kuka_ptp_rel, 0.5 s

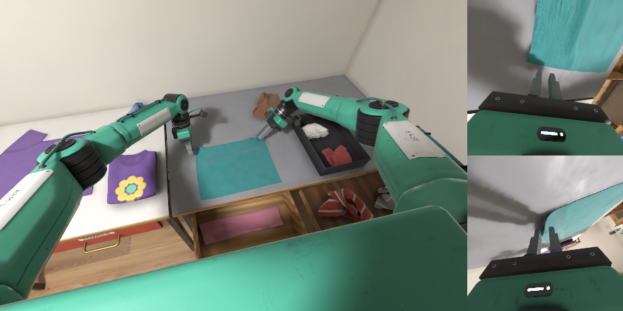R joints 68 32 -97 42 138 -74 87, 688 -258 834, -19 68 -71, -97 -2 23, 17. L joints 67 7 -85 46 86 -87 -50, 668 53 833, -30 -6 -95, -95 -3 30, 15. Torso joints 727. Base. Head -12 54. Camera 129 -17 1508, 57 -12 -81, -21 -98 0

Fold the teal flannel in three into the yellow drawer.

R: PTP_REL {A1 2.04, A2 1.63, A3 0.22, A4 3.59, A5 -3.16, A6 3.14, A7 -1.90}
R: GRIP(20.9)
L: PTP_REL {A1 1.33, A2 1.76, A3 -0.12, A4 4.66, A5 -2.68, A6 2.14, A7 3.06}
L: GRIP(18.2)
